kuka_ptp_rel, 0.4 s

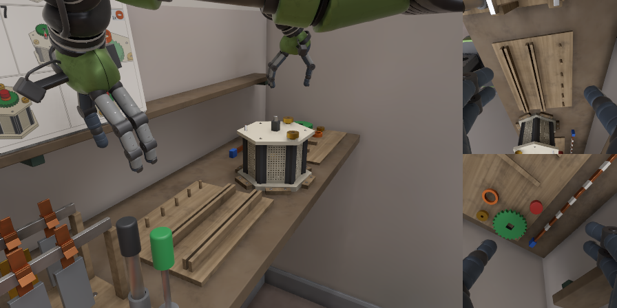R joints -3 12 82 -34 -113 -49, 542 -258 190, 16 -9 -98, 68 73 5, 97, tips 0 -57 145, 12 57 146, -12 56 147. L joints 36 3 95 35 -76 139, 480 408 197, -4 -22 -98, 99 -14 -1, 99, tips 0 59 146, 12 -58 147, -12 -57 147. Torso joints 842. Base. Camera 100 663 351, 55 -75 -36, -81 -58 -3

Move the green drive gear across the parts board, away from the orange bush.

R: PTP_REL {A1 -1.03, A2 1.79, A3 -2.96, A4 0.00, A5 -0.04, A6 1.27}
R: GRIP(97.1)
L: PTP_REL {A1 0.15, A2 2.08, A3 -3.65, A4 0.23, A5 0.63, A6 -0.63}
L: GRIP(99.7)
SET_base({forward -3.4, left -3.3, turn_left -0.04})
